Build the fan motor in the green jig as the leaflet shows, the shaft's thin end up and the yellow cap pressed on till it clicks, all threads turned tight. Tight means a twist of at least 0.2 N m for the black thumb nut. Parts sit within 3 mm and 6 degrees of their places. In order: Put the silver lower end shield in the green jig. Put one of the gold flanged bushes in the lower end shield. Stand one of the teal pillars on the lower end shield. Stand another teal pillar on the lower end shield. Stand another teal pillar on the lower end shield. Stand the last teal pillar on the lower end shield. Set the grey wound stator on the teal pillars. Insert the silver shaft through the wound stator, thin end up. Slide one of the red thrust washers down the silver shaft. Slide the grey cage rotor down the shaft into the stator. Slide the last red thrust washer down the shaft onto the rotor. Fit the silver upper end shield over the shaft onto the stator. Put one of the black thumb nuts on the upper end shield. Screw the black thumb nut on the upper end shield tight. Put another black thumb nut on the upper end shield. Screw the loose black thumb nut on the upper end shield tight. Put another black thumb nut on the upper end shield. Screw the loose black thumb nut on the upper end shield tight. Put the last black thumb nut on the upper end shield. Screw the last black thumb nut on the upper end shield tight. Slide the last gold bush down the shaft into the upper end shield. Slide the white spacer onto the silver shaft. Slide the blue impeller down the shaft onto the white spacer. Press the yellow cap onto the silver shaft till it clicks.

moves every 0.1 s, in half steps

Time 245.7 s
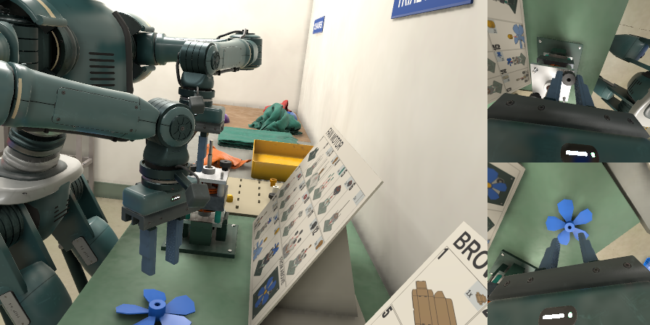C516 R477591395500600501440501420036e420520348 L479571458499600500401499513025e502512530

hold
L500500500500500500510
hold
L500500500
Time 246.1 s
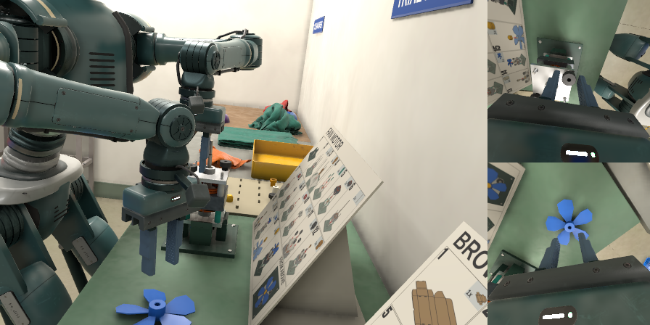C516 R477591395500600501440501420036e420520348 L479571458499600500401499514034e502512530

hold
L500500500500496498500
L500500500500460498500
L500500500500416500500
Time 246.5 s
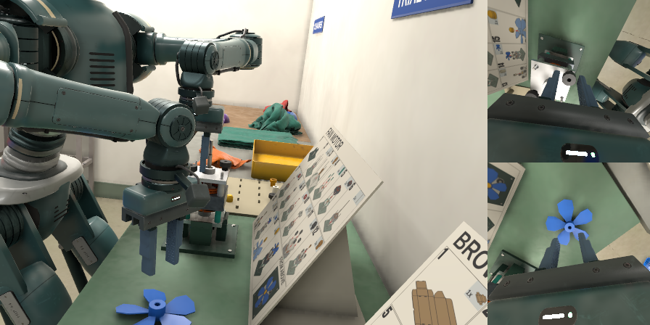C516 R477591395500600501440501420036e420520348 L479571458500600500400500494035e502511530

L500500500500390502500
L500500500500382500500
L500500500500380500500
L500500500500382500500e498488498
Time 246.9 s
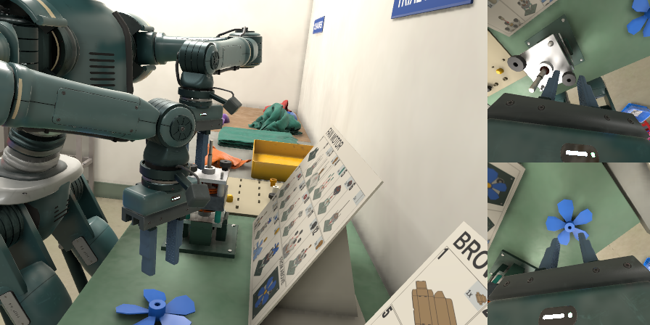C516 R477591395500600501440501420036e420520348 L479571458500600501439500421035e502510529

L500500500500382500500
L500500500498382500500
L500500500498382500500
L500500500500382500500
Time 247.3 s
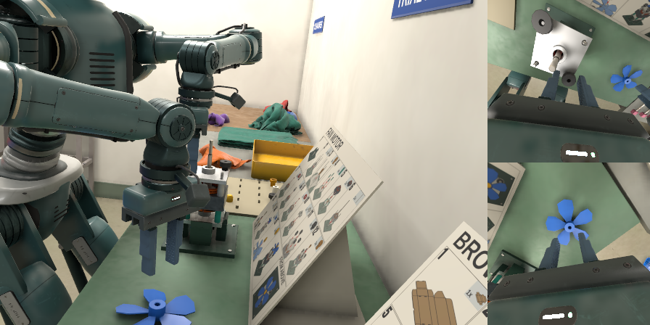C516 R477591395500600501440501420036e420520348 L480571458500600500521500402035e501508530

L498500500500382500500e498484500
L500500500500382500500
L500500500500382500500
L500500500498382500500
